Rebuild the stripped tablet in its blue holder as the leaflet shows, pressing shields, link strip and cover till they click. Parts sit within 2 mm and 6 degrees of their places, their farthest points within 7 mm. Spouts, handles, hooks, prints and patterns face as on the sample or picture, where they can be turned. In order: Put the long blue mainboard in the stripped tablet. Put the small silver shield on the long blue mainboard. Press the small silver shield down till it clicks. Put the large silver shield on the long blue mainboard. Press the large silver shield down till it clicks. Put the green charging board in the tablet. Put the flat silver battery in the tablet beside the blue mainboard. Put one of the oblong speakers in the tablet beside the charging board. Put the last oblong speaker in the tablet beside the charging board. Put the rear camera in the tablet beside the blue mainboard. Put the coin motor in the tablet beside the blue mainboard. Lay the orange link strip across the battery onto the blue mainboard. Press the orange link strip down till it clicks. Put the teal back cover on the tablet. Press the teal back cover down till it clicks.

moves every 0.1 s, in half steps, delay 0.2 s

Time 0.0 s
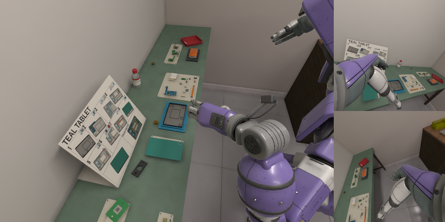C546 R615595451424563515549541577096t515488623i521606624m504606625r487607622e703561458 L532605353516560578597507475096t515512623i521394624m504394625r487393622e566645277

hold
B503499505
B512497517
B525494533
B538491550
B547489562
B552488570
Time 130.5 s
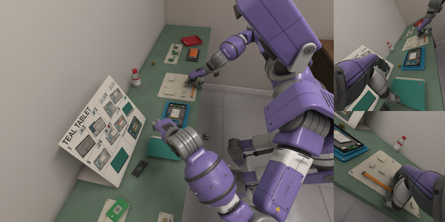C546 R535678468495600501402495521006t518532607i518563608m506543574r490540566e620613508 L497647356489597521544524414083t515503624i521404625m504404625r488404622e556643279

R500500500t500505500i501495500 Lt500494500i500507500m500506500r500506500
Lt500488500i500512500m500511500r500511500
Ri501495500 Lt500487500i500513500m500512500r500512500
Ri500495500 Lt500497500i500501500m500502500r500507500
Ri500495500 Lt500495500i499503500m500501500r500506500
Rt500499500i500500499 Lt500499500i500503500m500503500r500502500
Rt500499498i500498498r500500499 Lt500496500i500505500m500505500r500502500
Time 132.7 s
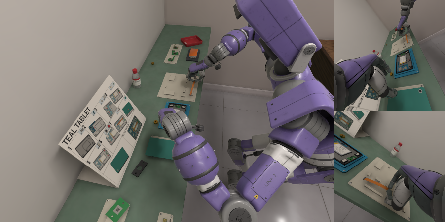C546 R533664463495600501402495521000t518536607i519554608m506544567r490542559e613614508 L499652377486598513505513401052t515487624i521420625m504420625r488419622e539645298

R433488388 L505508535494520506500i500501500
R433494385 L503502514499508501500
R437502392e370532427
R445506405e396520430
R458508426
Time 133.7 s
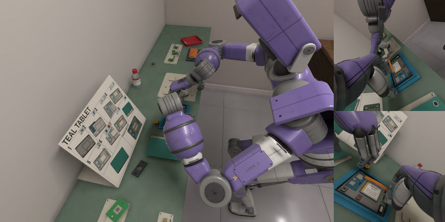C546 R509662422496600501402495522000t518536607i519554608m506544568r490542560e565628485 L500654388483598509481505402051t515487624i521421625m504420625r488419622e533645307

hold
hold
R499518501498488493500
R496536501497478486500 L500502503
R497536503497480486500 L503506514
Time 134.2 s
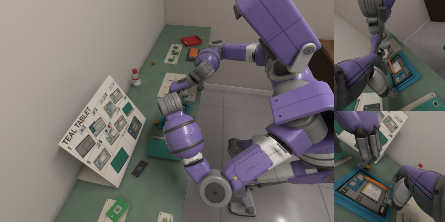C546 R508662422495600501402495521000t518536607i519554608m506544568r490542560e565628485 L500654388483598509481505402051t515487624i521421625m504420625r488419622e533645307

R499526501 L505512527
R500522503 L508520538
R502524507 L511526544
R502526507 L511534547
R503524506 L511536547
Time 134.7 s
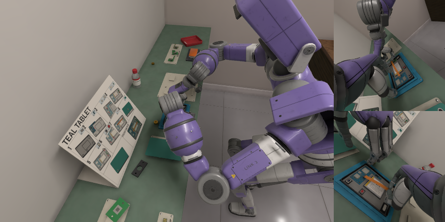C546 R508670423503600500401503510000t518536607i519554608m506544568r490542560e568630486 L501657393483598509481505402051t515487624i521421625m504420625r488419622e533646310

R500520503 L509536539
R499512501 L508534530
R500510500 L506532520
R500506500 L504526513
R500504500 L500520506
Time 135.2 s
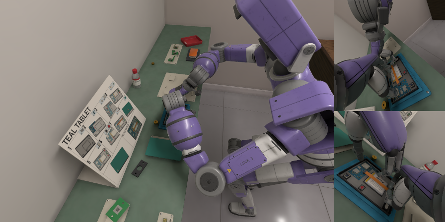C546 R508675424503600500401503510000t518536607i519554608m506544568r490542560e570633487 L504665403483598509481505402051t515487624i521421625m504420625r488419622e533651317

L500518503
L500516500
Ri501497498 L500512500
Rt500503498i501496498r500500499 Lt500499500
Rt500504498m500500499 Li500499500
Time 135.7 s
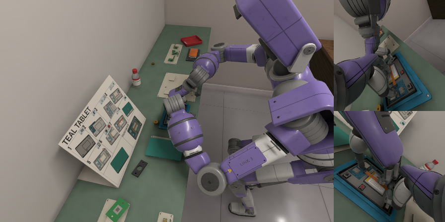C546 R508676424503600500401503510000t518536607i519554608m506544568r490542560e570633487 L504671405483598509481506402051t515487624i521421625m504420625r488420622e535653318

Rm500500498r500501498
hold
Rm500501498 Lt501499500
Rr500500499
hold
Li500499501
hold
R503502500 L500506500
R503502500500502500500 L503504500t501498500
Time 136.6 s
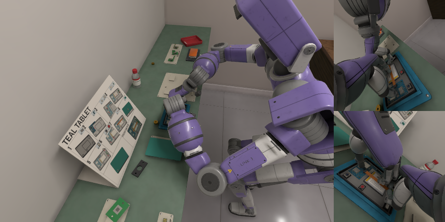C546 R508676424503600500401503510000t518536606i519554608m506545565r490542558e570633487 L504671405483598509481506402051t515487624i521421625m504420625r488420622e535653318

R503502500e499494501
hold
Li500498500
hold
hold
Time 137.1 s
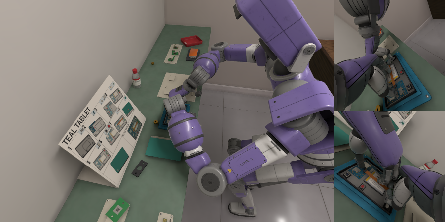C546 R509676424503600500401503511000t518536606i519554608m506545565r490542558e570632487 L505671405483598509481506402050t515486624i521421626m504420625r488420622e535653318

Rt500503498i500497498 L500508500
Rt499497500i499504499m500499504r500499503 L500512500t501500501
R501494499t499493500i498512500m500498505r500499505 L500518500496500501500i501498500
R500484500t499489501i498514500m500497506r500499506 L499526499494498500500i501498499
R499470504t500491501m500498504r500499505 L499534499493498499500
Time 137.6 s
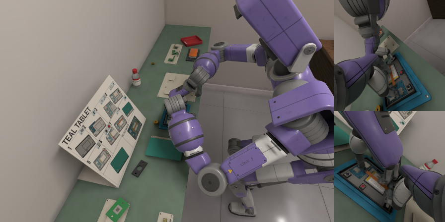C546 R509676424503600500401503511000t517536606i519556607m506544567r490542559e570632487 L505671405482598509481506402050t515486625i520421626m504420625r488420622e535653318

R500464511t500495500m500501504r500499504 L499540499t502500500i501498500
R499460516 L499542499494500500500t502501500
R500464517 L497544497
R497478511 L499544496t503500500i501499501
R497492506 Li501497502
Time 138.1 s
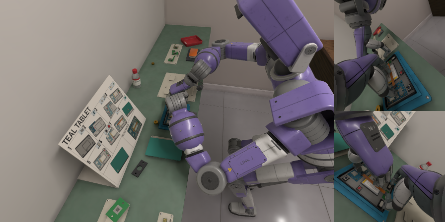C546 R510667426503600500401503511015t517525606i517569608m506543574r490540566e570629489 L505671406481598506482503402051t514487624i520421624m504420625r488420622e535653319

Lt503499500i502497502
L497542494i502498502
L497532494499502496500t504498501i502496502
L497518494501502496500
L499498496
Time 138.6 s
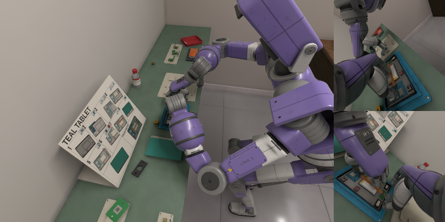C546 R510665427503600500401503511016t517525606i517569608m506543574r490540566e570628490 L505671406481598507482504402051t514487624i520422625m504420625r488420622e535653318

L499478496
L496454485i501498500
L494442472t498501500i499501499
L497460477i499502499
L498486490
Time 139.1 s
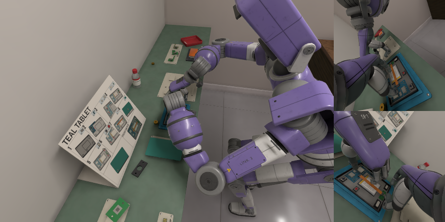C546 R510665427503600500401503511016t517525606i517569608m506543574r490540566e570628490 L504665403483598508481505402051t518485625i522418626m504420625r488420622e534651318

hold
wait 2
Rt500496505i499508504m499501505r500500501
Rt500479514i499527508m498512524r500502515
Rt500459512i501545505m497546540r498525542
Rt497450498i504548496m498577529r497562545
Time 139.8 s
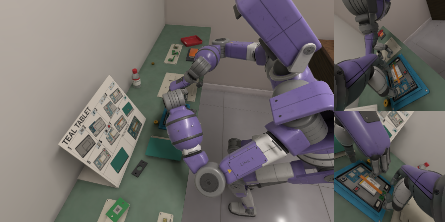C546 R510665427503600500401503511018t517524608i517571609m506544575r490540567e570628490 L504662401483598508481505402051t516486625i521420625m504420625r488420622e533649316

Rt497460487i505530492m500573507r496586519
Rt497479487i504516492r500565496
Rt500493493
Rt501498497r501509494
Rt501503503i500498503m500497503r500497503 L500498497
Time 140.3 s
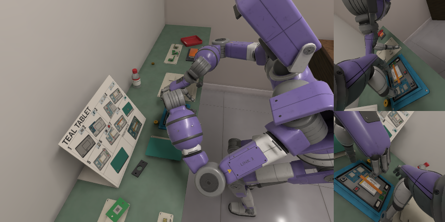C546 R510665427503600500401503511096t514466609i520627609m504627610r486622610e570628490 L504662401483598508481505402051t516486625i521420625m504420625r488420622e533649316

R500496500t500509508i500492508m500491508r500490508 L498490484503496500500
R500490500t500511509i500487510m500488510r500488509 L497480463507490498500
R500484500t500510507i500485510m500487509r500488509 L493472427511482497500
R499480496500498500500t500507504i500486509m500487508r500489508 L493470395514476494500
R497480483500490500500i500489507m500489506r500490506 L491468371517472494500
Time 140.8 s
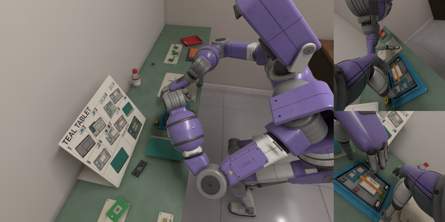C546 R510664427503600500401503511096t515472614i521622614m504622616r487621613e570627490 L503659398482598510484507401051t516486625i521420625m504420625r488420622e534649313

R492482465500480500500t500503502i500494503m500495503 L489470362517470494500
R485490435500464500500t500504503i500496502m500496502e466492475 L488470357517468494500e589476385
R479496407499448501500t500507504e456494463 L489472356517468494500e597470397
R474500383497430503500t500503501i500499501m500497501 L489472353517468494500e603466408
R473504376496422501500t500502501i500501500m499500500 L488474357517468494500e598476433
